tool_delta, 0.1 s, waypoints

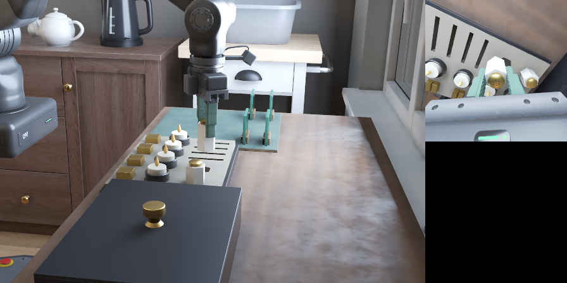R -7 341 1088, 0 100 0, 37 0 -93, 33. Base. Camera 464, 0 32 95, 100 -1 0

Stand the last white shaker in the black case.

R482520526500500500496 B500500500
